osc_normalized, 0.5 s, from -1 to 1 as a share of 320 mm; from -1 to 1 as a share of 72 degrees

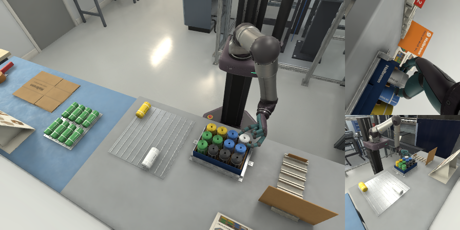R 497 122 87, 67 -70 -24, 72 69 -1, 53, tips 15 13 124, 24 80 125, 7 80 125, -10 41 63, -22 40 57. Base. Camera 1073 85 955, -55 -31 -78, -37 92 -11

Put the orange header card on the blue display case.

[0.088, 0.084, 0.167, 0.180, 0.065, -0.101, -0.09, 0.000, 0.000, 0.000, 0.000, 0.000, 0.000, 0.000, 0.000, 0.000, 0.000, -0.002, 0.008, 0.000, 0.000, 0.000, 0.000, 0.000, 0.000]
